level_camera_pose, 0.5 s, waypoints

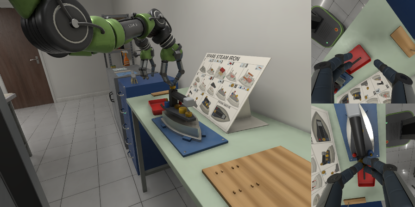R 58 161 679, -1 100 0, -96 -1 -29, 0, tips 0 -9 145, 12 8 146, -12 8 146. L -50 169 920, 1 100 0, 52 -1 85, 50, tips 0 34 145, 12 -33 146, -12 -33 146. Base. Camera 344, -3 35 94, 100 8 0
R514540420499600500404499471000t500500500i500500500m500500500 L488542480501600500552499585050t500500500i500500500m500500500 B500500500

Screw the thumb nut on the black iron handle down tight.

R515541420500600500436500576006t500496502i500503501m500502501 L488542480500600500552499585050
